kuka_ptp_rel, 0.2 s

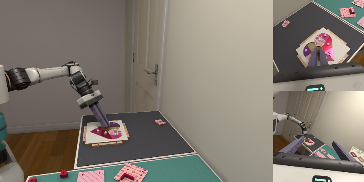R joints 43 31 17 120 -73 87 -27, 403 -157 320, 30 95 -7, 92 -27 27, 128. L joints 122 86 -119 127 -114 68 52, 476 388 35, 58 7 -81, 12 -99 0, 11. Torso joints 205. Base. Camera 974 -218 435, -46 84 -28, 87 49 3

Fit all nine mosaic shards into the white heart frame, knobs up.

R: PTP_REL {A1 0.05, A2 -0.01, A3 -0.08, A4 -0.01, A5 -0.05, A6 -0.02, A7 0.03}
L: PTP_REL {A1 -0.34, A2 0.21, A3 -0.17, A4 0.07, A5 -0.40, A6 -0.35, A7 0.05}
L: GRIP(0.0)
